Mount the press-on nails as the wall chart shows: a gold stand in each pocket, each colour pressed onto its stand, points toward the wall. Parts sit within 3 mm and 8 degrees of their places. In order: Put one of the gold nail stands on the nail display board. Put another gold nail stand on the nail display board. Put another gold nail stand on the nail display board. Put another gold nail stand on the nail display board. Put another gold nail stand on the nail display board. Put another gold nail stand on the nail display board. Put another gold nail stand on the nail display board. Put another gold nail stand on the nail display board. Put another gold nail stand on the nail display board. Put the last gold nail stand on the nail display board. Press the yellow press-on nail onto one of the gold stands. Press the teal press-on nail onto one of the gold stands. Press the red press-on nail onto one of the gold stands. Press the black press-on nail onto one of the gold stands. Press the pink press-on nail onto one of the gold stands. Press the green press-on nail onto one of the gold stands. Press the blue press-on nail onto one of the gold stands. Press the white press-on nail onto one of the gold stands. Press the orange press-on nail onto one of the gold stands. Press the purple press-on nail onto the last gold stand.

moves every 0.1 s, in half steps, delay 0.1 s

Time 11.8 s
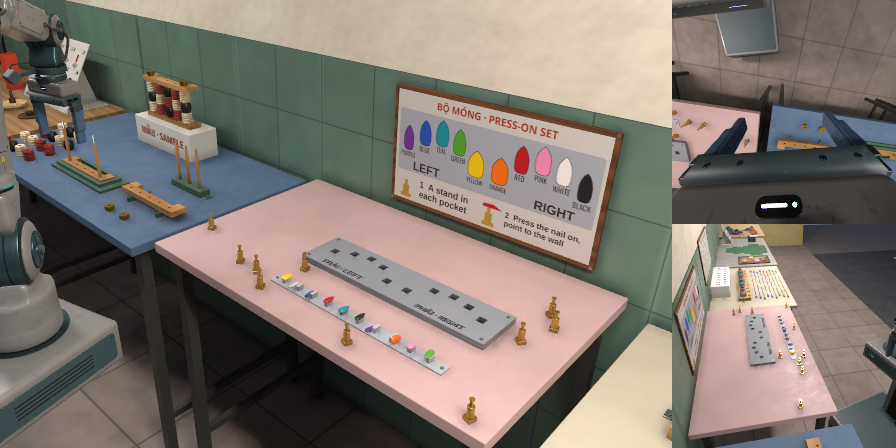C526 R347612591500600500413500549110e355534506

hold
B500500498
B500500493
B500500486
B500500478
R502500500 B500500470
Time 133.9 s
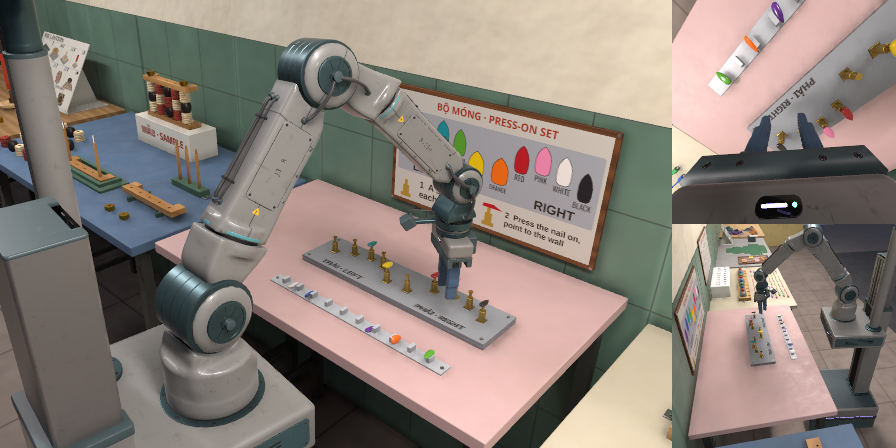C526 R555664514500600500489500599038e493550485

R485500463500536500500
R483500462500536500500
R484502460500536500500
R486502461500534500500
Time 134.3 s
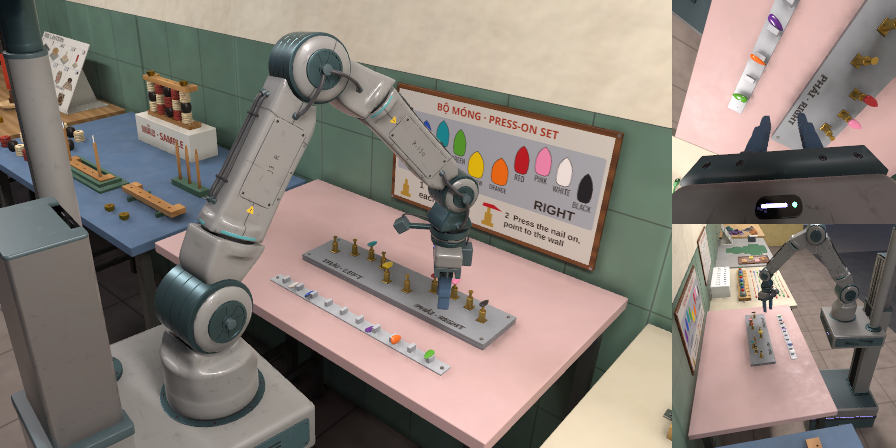C526 R551664506500600500516500599038e490547483

R486502461500534502500
R484502460498536502500
R483502462498536500500
R485506463500536500500
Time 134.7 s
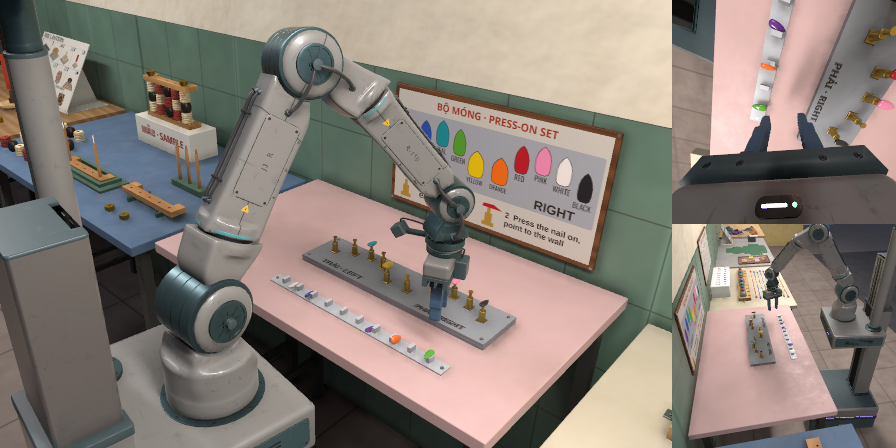C526 R548665497500600500541500591038e487545480

R486514461500534500500
R487526465500532500500
R488540473500526500500
R492546481500518500500
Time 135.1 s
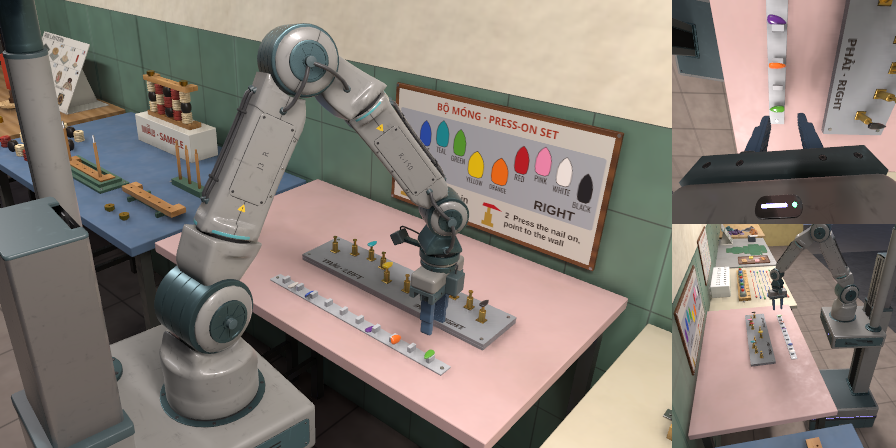C526 R544668489500600500563500578038e487544479

R497540490
R498526496
R500516500500500500500
R500508502
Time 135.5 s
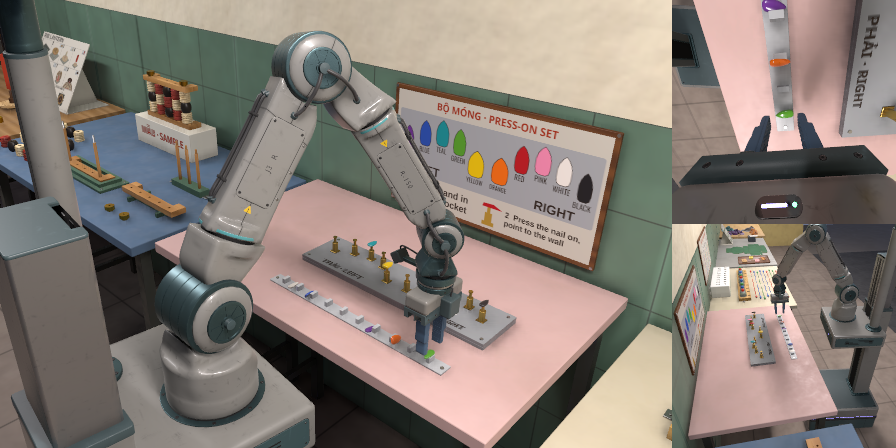C526 R543676487500600500569500572038e491547481

hold
hold
hold
R502510500500492500500
R502520500500486500500
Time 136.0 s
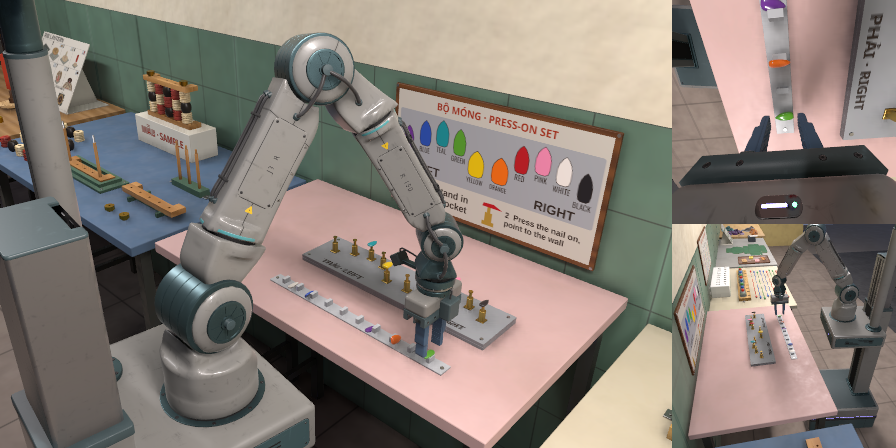C526 R543677487500600500569500572038e492547481

R502522500500490500500
R500516500500496500500
R500508500
hold
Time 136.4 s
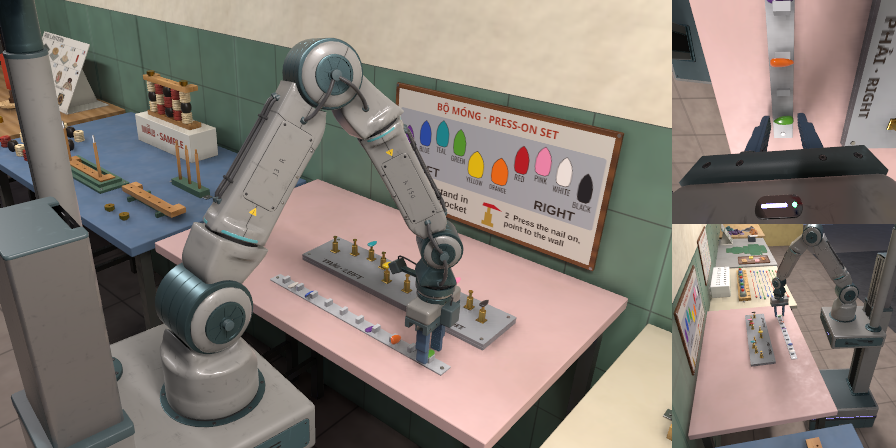C526 R544681487500600500564500577038e495549482

R500500500
hold
R500500500500500500462
hold
hold
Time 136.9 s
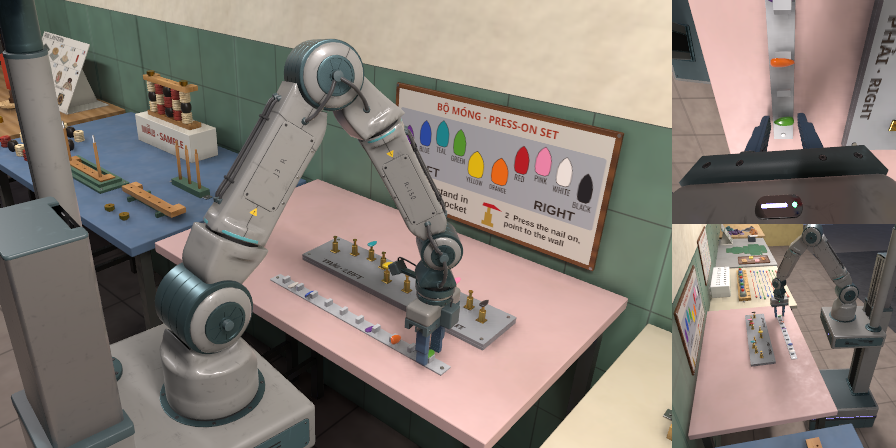C526 R544681487500600500564500577033e495550482

hold
R500496500
R500484504500494500500
R497470510500488500500
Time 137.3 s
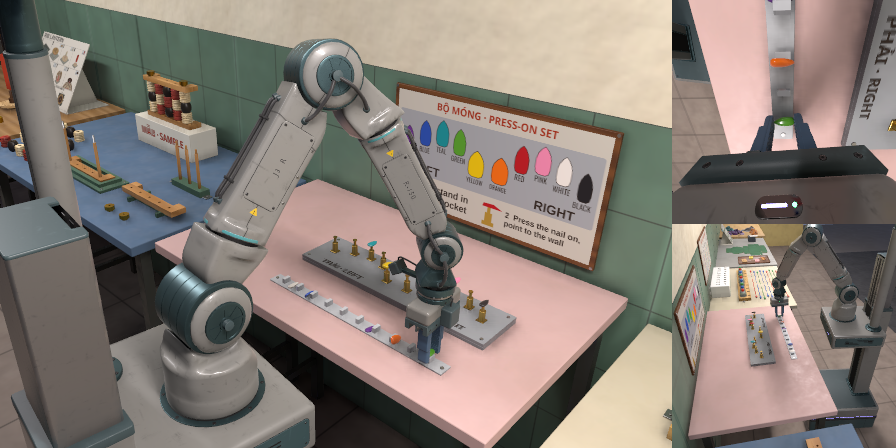C526 R544681487500600500564500577028e495549482

R496470520500478500500
R495476530500468500500
R493486533500464500500
R493490533500464500500
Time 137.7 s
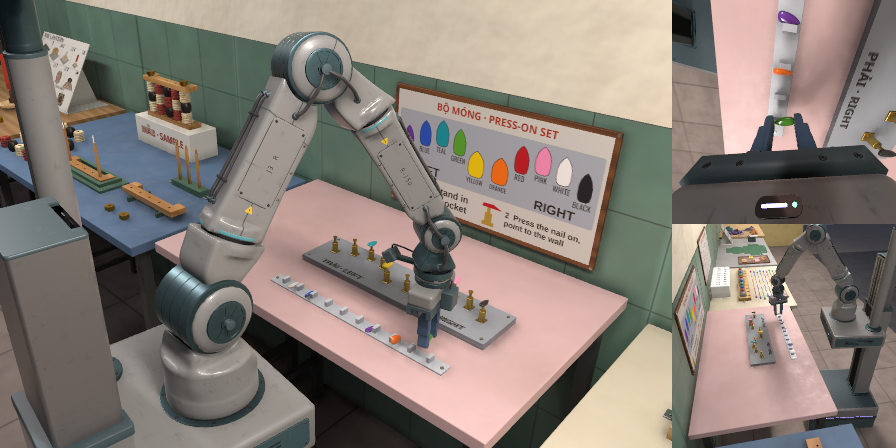C526 R543675492500600500548500588028e491547481

R493492533500464500500
R493494533500464500500
R493494533500462500500
R493494533500462500500
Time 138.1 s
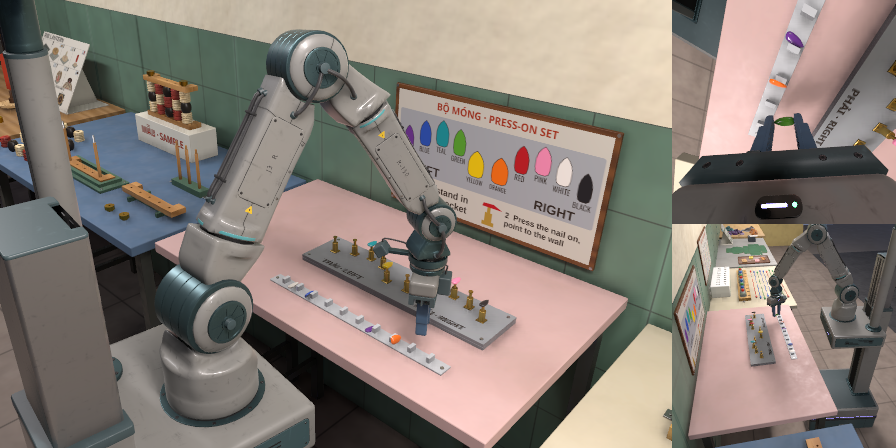C526 R541673499500600500523500597028e490546482

R493494533500464500500
R493494533500464500500
R495494534500462500500
R493494533502462500500
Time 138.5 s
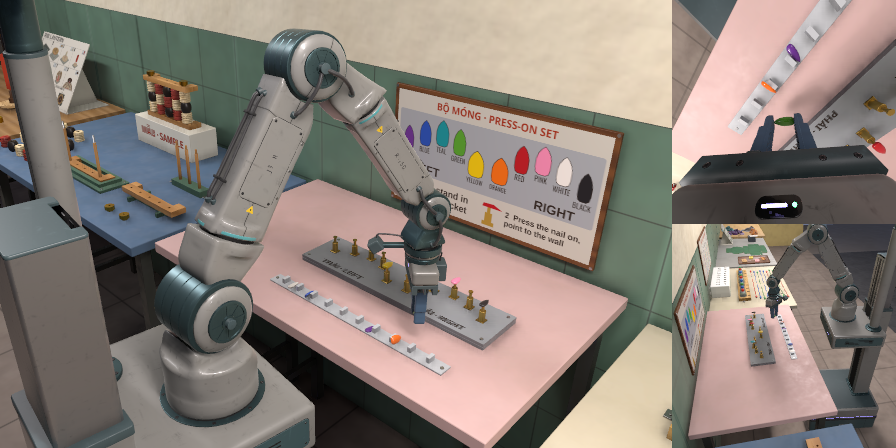C526 R540672506500600500495500600028e489546482

R493494532502464500500
R493494533500464500500e497502512
R495494534500464500500
R493494533500464500500
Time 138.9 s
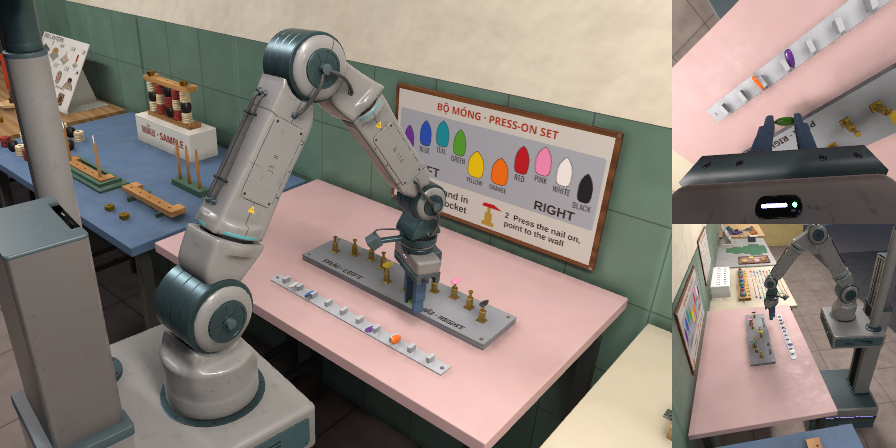C526 R539671514500600500468500595028e489546483

R493494532500462500500
R493494533500462500500
R495494536500464500500
R495494534500464500500
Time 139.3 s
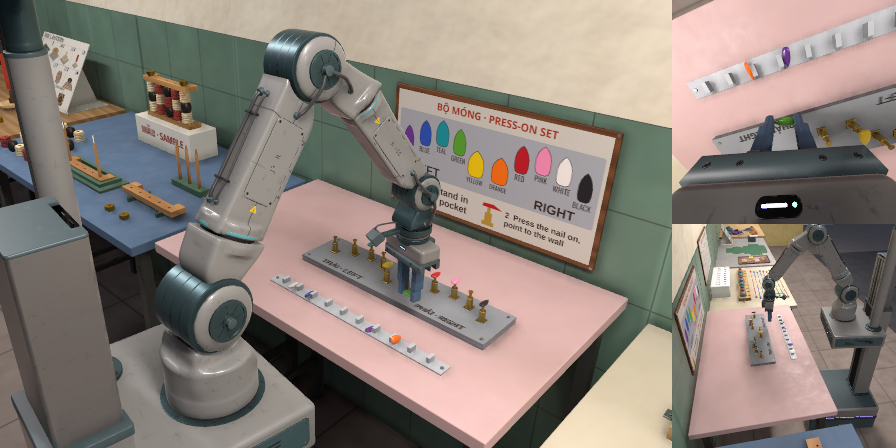C526 R537670521500600500443500582028e489547485

R493494532500462500500
R493494533500462500500
R493494533500464500500
R493494533500464500500
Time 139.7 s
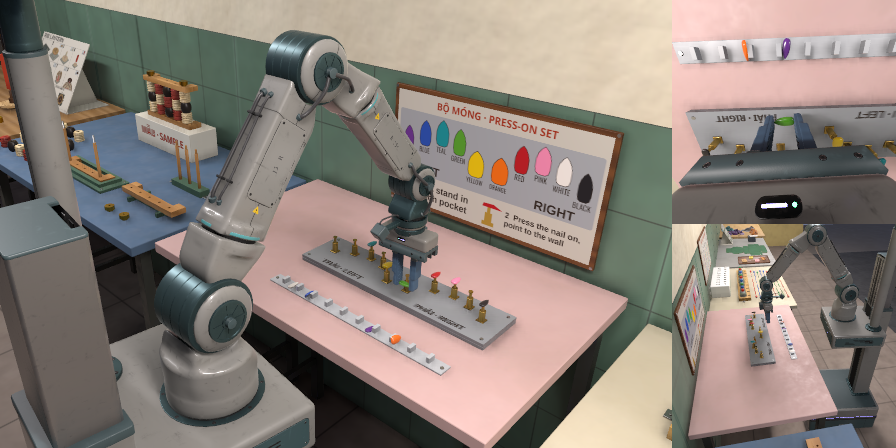C526 R536668528500600500422500563028e489548486

R493494532500464500500
R493494533502464500500
R493494533500464500500
R495494534500462500500
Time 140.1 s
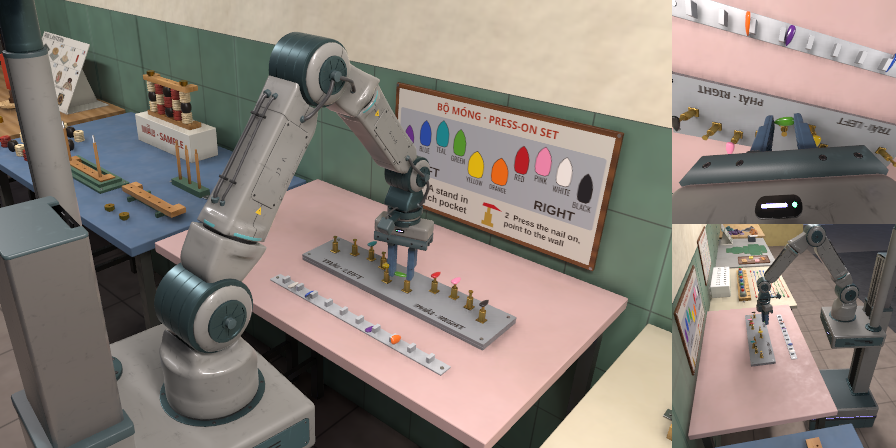C526 R534667535500600500408500540028e490549487

R493494533500462500500
R495494532500464500500
R493492533500464500500
R495494534500464500500
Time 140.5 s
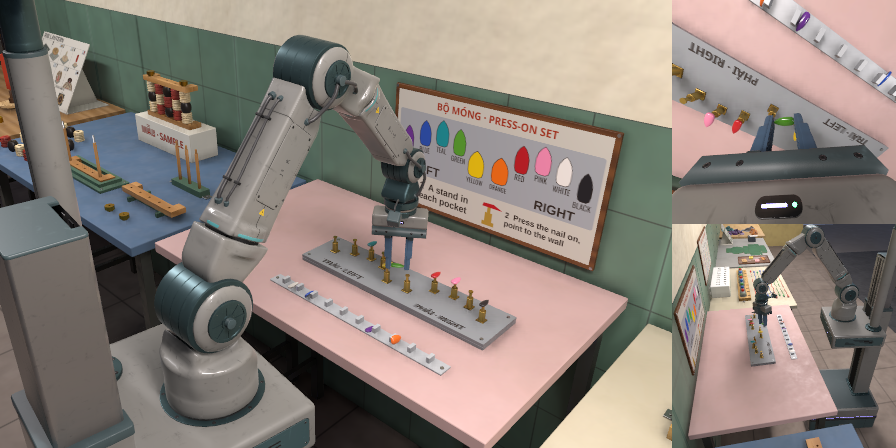C526 R533666541500600500401500516028e492551489

R493494533500462500500
R493494533502462500500
R493494533502464500500
R493494533500464500500
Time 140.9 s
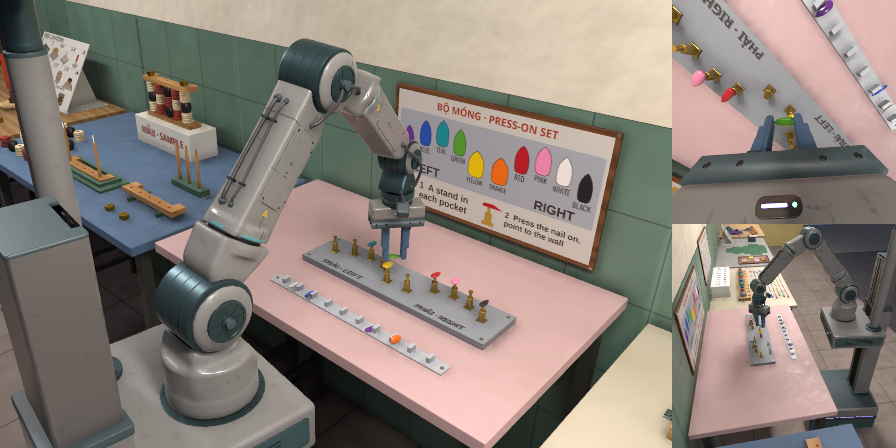C526 R532664550500600500401500485028e493552491

R493494533500464500500
R493494533500462500500
R495494532500462500500
R495494534500464500500
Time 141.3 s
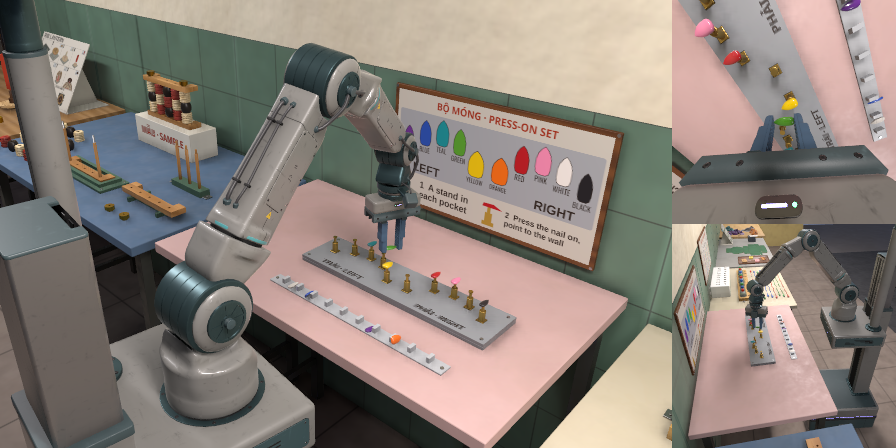C526 R530663557500600500409500458028e495555493

R493496533500464500500
R493500533500464500500
R493512530500466500500
R496522526502472500500
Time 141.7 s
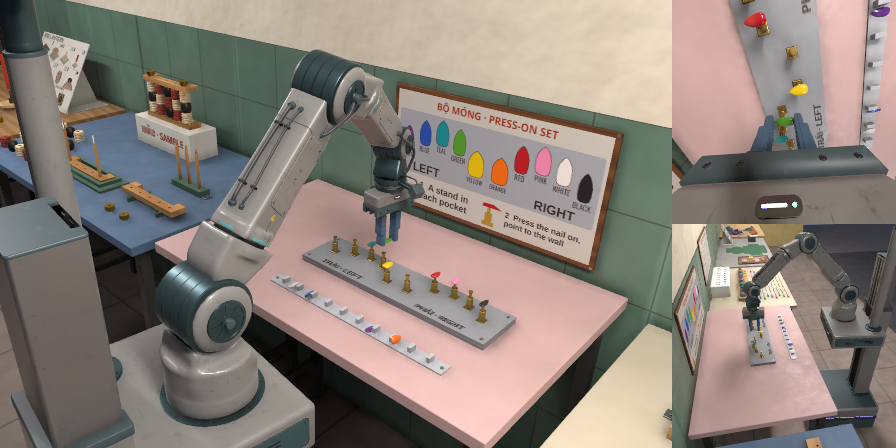C526 R529663564500600500424500435028e497558496

R496528518502482500500
R499528508500490500500
R498522502
R500512500
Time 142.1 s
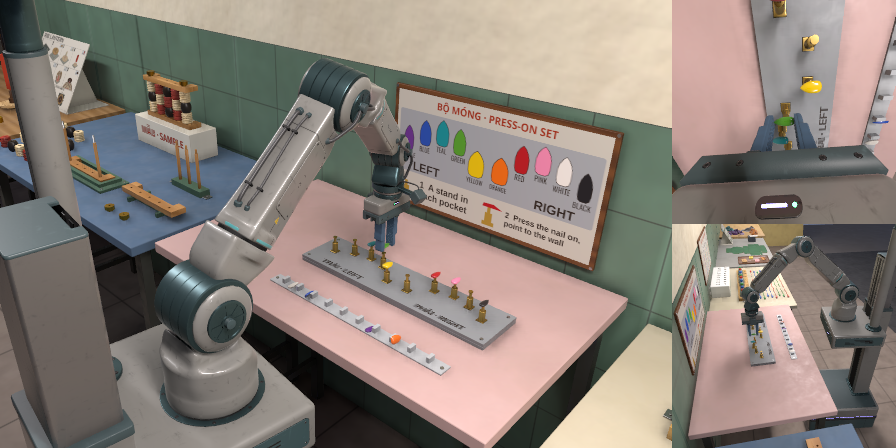C526 R529669567500600500433500426028e500562499

R500506500
hold
R500500500
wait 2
R500504498
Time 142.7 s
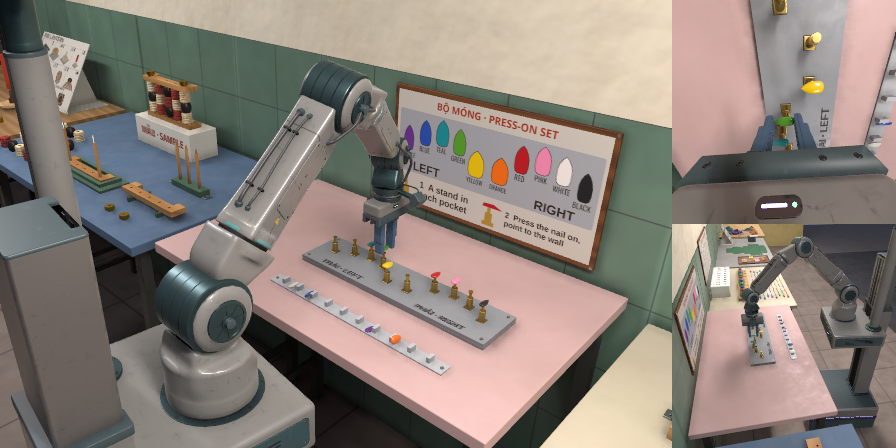C526 R528670567500600500433500426028e500563500

R500508498
R502514498
R500520500
R500516500
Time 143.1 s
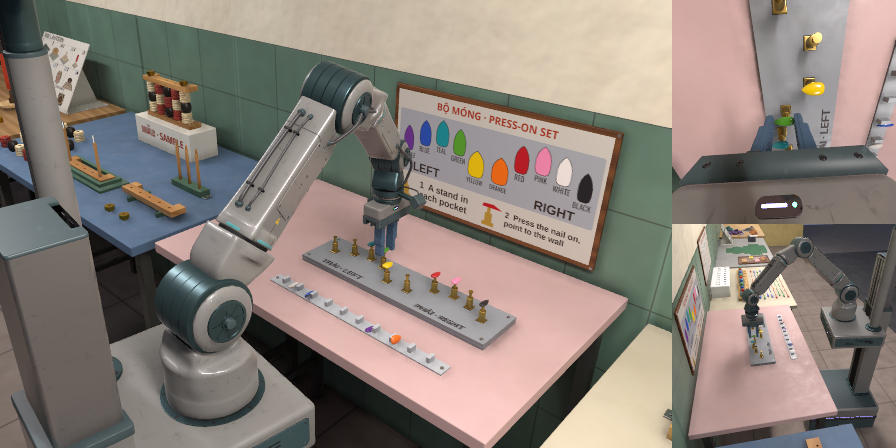C526 R529671567500600500432500426028e500563500

hold
R500512498
hold
hold
R500502498
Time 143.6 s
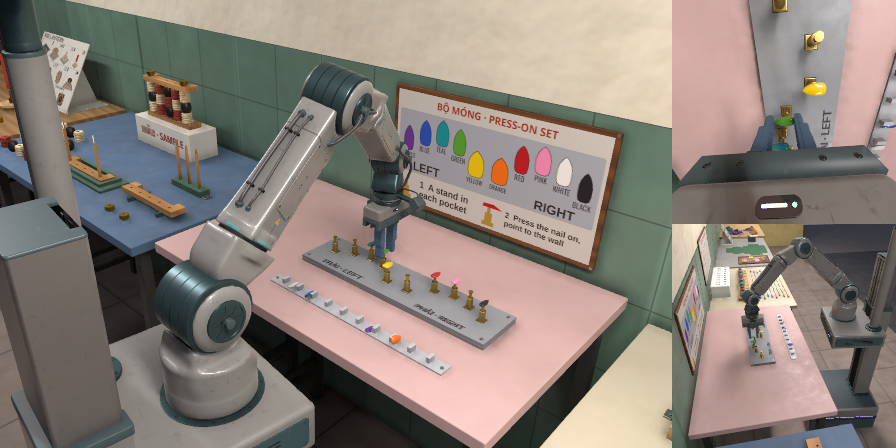C526 R529672567500600500432500426028e501564501

R500494498
R500492500
R500492500
hold
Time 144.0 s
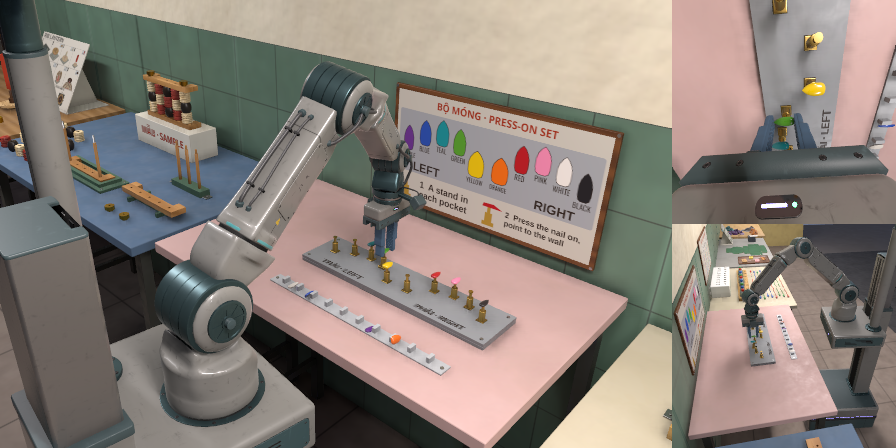C526 R529671567500600500432500426028e500563500

hold
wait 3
R500504498
R500508498
R500508500
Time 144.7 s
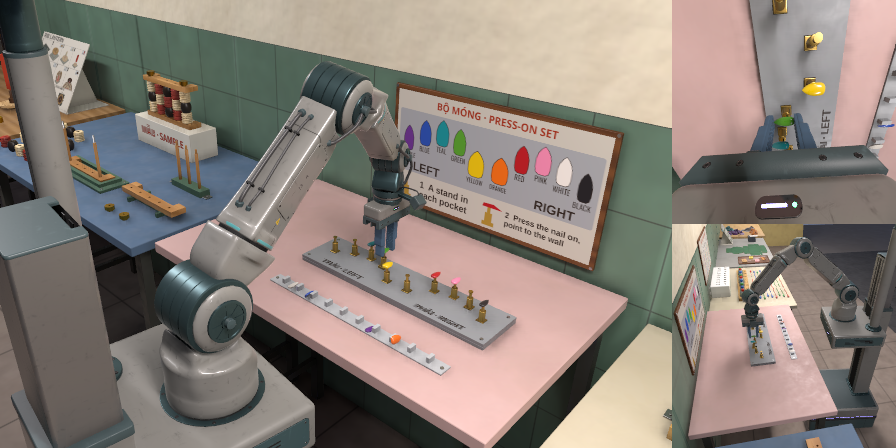C526 R529671567500600500432500426028e500563500

hold
hold
R500502498500502500510
hold
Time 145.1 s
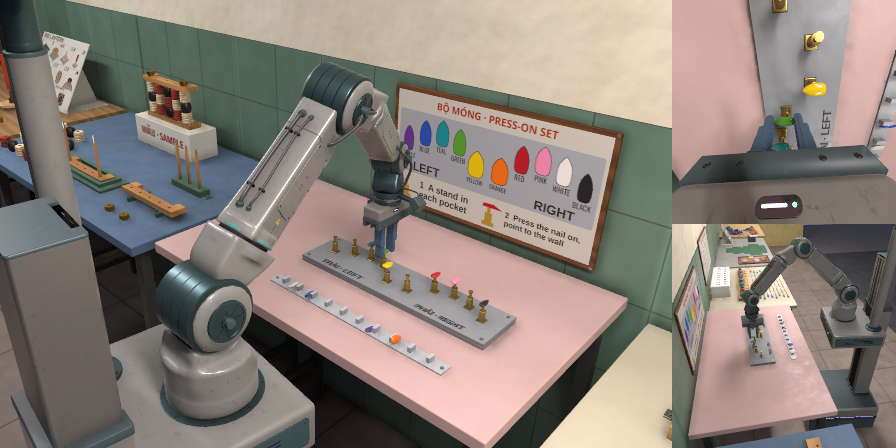C526 R529672567500600500432500426028e501564501

R500502500500500500500
hold
R500496500
R498478500
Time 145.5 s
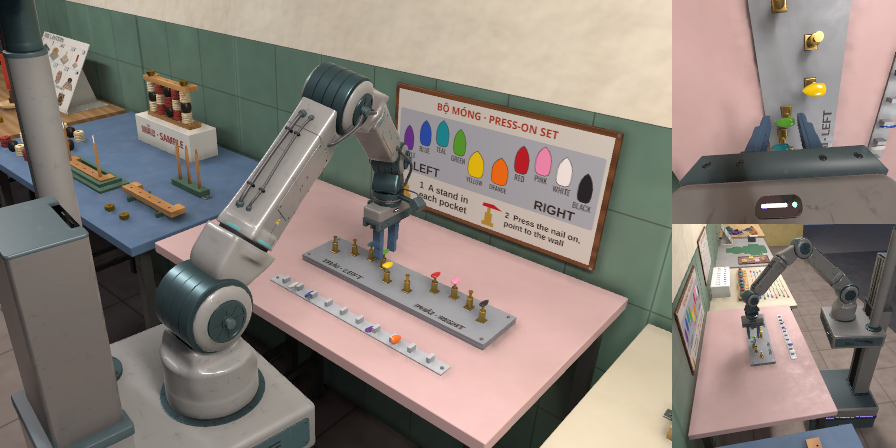C526 R529672567500600500432500427038e501564501

R498460498500504500500
R492462495500514500500
R489474493500526500500
R485486491500532500500
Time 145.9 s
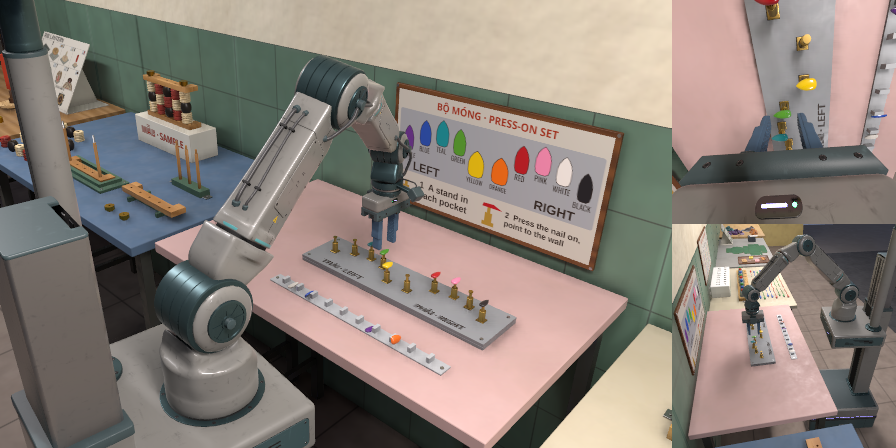C526 R528665566500600500427500432038e498561499

R483494488500536500500
R485500489500538500500
R483504490500536500500
R483504488500536500500
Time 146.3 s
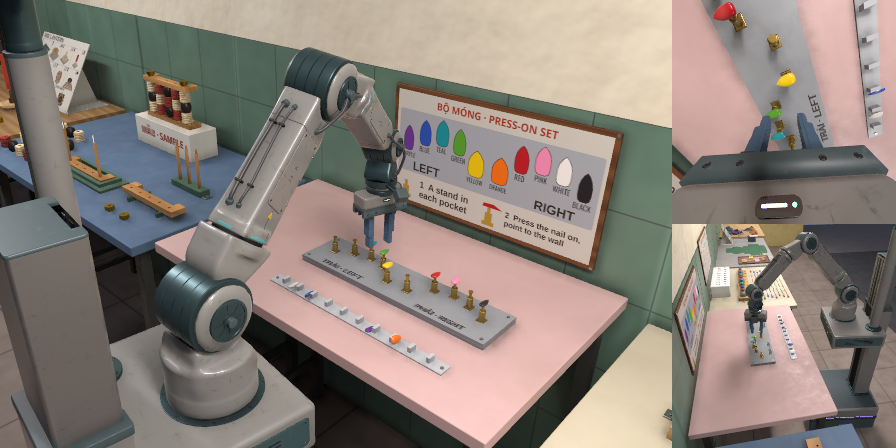C526 R524664564500600501411500454038e494557498

R483502488500536500500
R485502489500538500500
R483502490498536500500
R483504488498536500500
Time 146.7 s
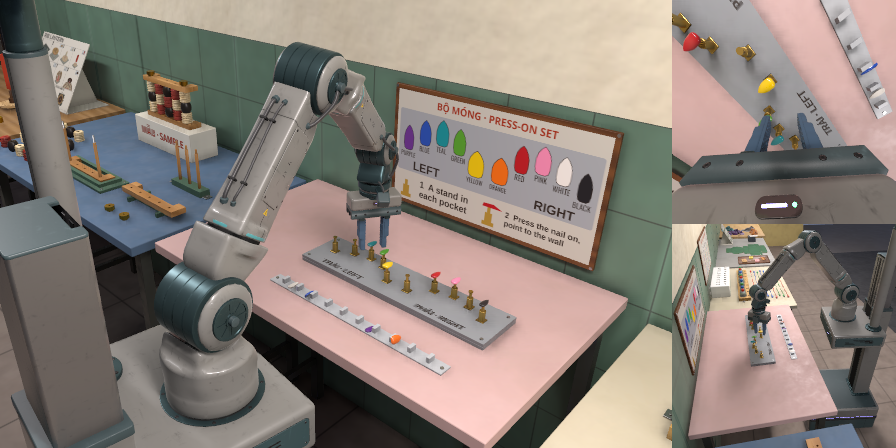C526 R521665562500600500402501480038e490555498

R483504490500536502500
R483504488500536500500
R483502488500536500500
R483502490500536500500
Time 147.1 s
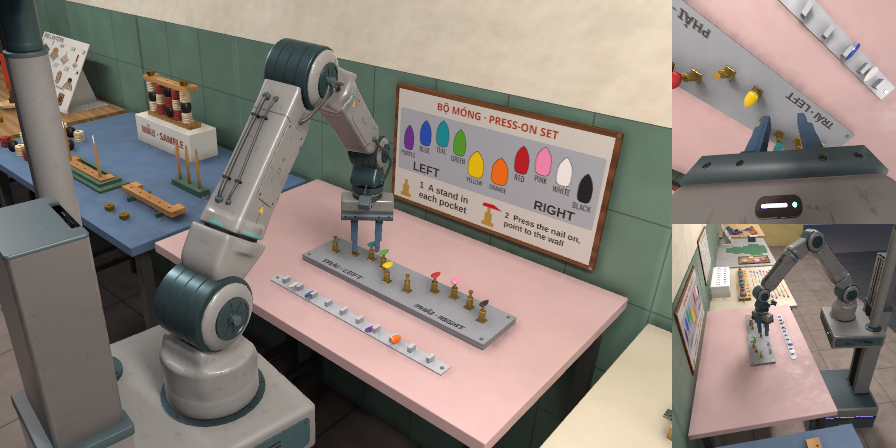C526 R517666560500600500400500507038e486553498

R483504488500538500500
R483504488500538500500
R483502488500536500500
R485502491500536500500
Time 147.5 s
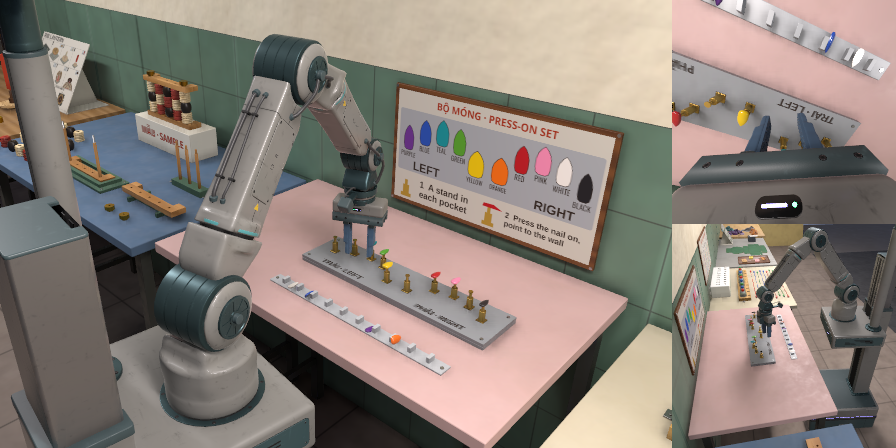C526 R513667557500600500406500534038e483552498

R483504488500536500500
R483504488500536500500
R483502488500536500500
R485502491500536500500
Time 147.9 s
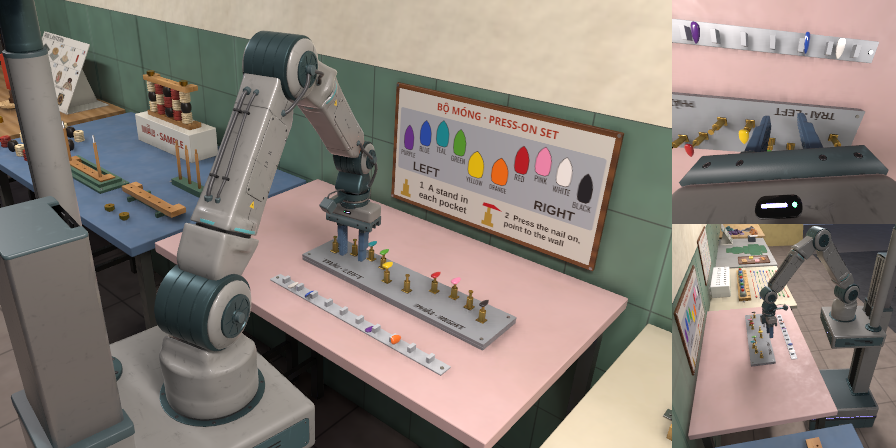C526 R510667555500600500419500558038e479550498

R483502488500536500500
R483504488500536500500
R483504488500538500500
R483504488500538500500
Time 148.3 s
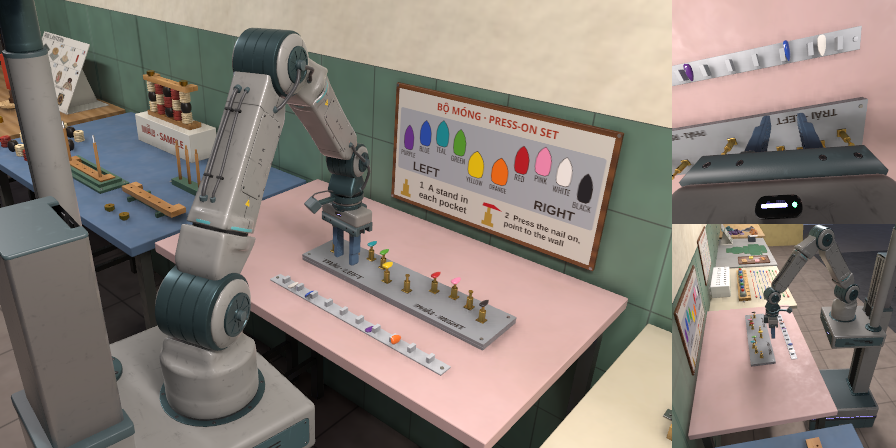C526 R506668553500600500438500578038e475549498

R483502490500536500500
R483502488500536500500
R485502489500536500500
R483504488500536500500
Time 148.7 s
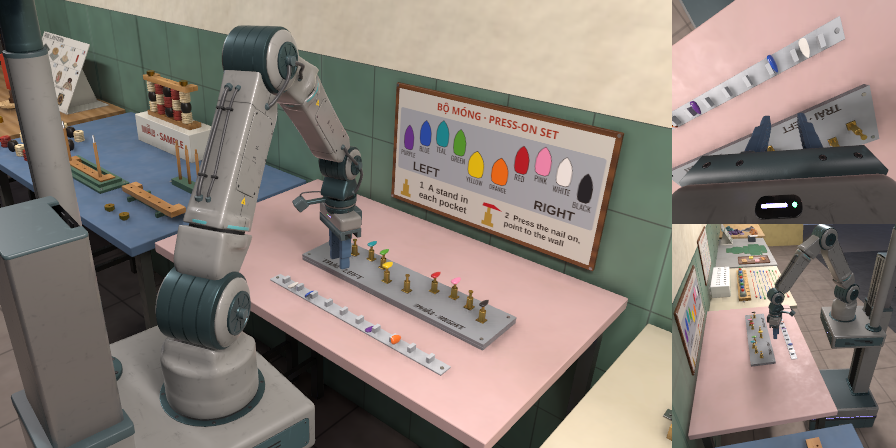C526 R502669550500600500461500592038e471548498

R483504490500536500500
R483502490500536500500
R483502488500536500500
R483502488500536500500
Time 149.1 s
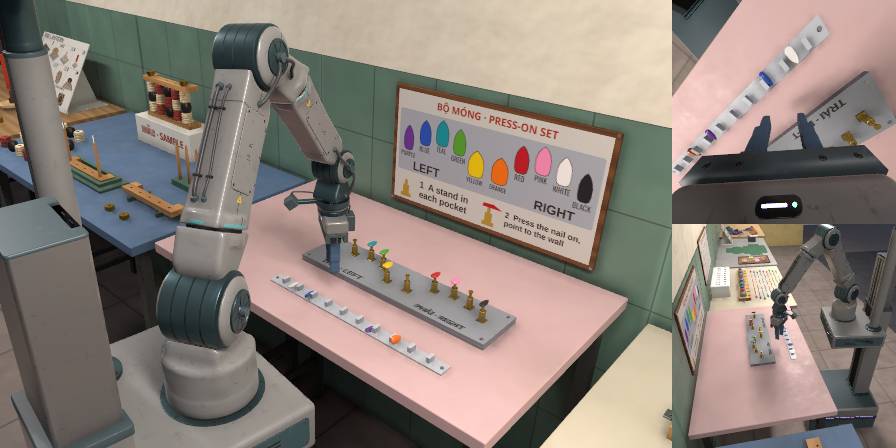C526 R499669548500600500488500599038e468547497

R483504488500536500500
R483504488500538500500
R483504488500538500500
R483502488500536500500
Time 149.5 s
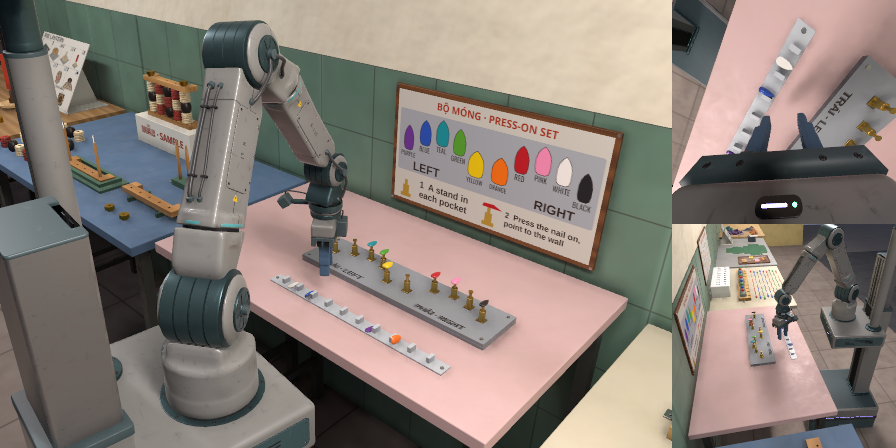C526 R495670546500600500516500599038e464546497

R485502491500536500500
R485504489500536500500
R483504488500536500500
R483504488500536500500
